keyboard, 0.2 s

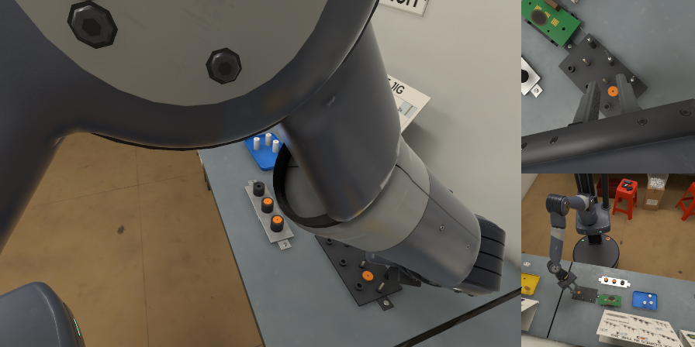R 232 421 293, 11 82 56, 98 0 -19, 25. Base. Camera 516, 2 64 77, 100 -3 0

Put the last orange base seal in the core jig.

> d2 f15 s2 q1
